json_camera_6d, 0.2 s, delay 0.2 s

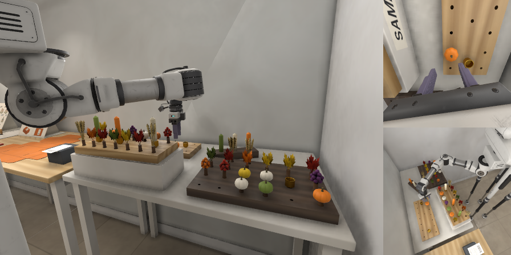R -73 36 984, 4 97 23, 18 -23 96, 54. Base. Camera 382, -5 -97 -23
{"arm": {"position": [-0.073, 0.036, 0.984], "rotation": [-0.983, 0.002, 0.183, 0.177, -0.234, 0.956], "gripper": 0.054}, "base": [0.000, 0.000, 0.000]}

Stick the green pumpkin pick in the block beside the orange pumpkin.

{"arm": {"position": [-0.017, 0.022, 0.896], "rotation": [-0.946, -0.036, 0.323, 0.322, -0.229, 0.919], "gripper": 0.054}, "base": [0.000, 0.000, 0.000]}
